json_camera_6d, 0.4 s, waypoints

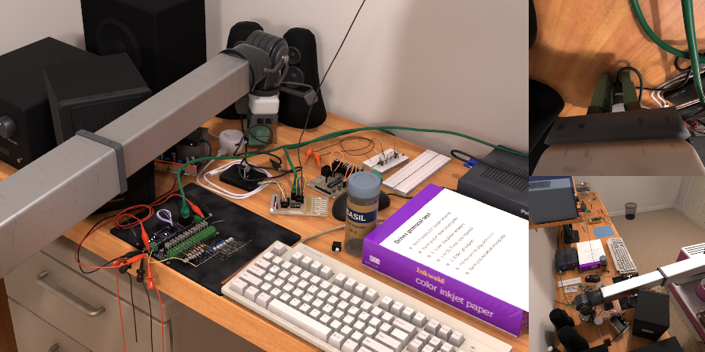R -15 -83 1792, -10 86 51, 22 51 -83, 19. Camera 1661, 1 -84 -53
{"arm": {"position": [-0.015, -0.083, 1.792], "rotation": [0.970, -0.035, 0.242, 0.225, 0.514, -0.828], "gripper": 0.019}}

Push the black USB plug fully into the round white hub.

{"arm": {"position": [-0.016, -0.091, 1.785], "rotation": [0.969, -0.037, 0.242, 0.225, 0.528, -0.819], "gripper": 0.019}}
